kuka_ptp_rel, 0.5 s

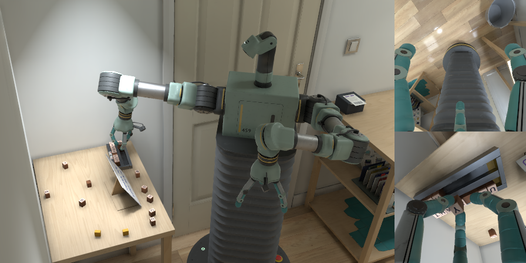R joints 134 72 88 114 89 62 2, -89 -615 78, 6 -16 -99, 83 -54 14, 27, tips 0 -19 146, 23 13 147, -16 9 146. L joints 103 14 -81 88 -123 129 -30, 486 20 359, 0 0 -100, 50 -87 0, 142, tips 0 82 147, 71 -41 147, -71 -41 147. Torso joints 417. Base. Camera 1628 -70 1361, -82 -9 -56, -13 99 4

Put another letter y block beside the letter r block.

R: PTP_REL {A1 -0.22, A2 1.41, A3 0.16, A4 -0.95, A5 0.76, A6 -0.11, A7 0.65}
R: GRIP(11.8)
L: PTP_REL {A1 0.01, A2 -0.06, A3 0.00, A4 -0.02, A5 -0.01, A6 0.01, A7 0.03}
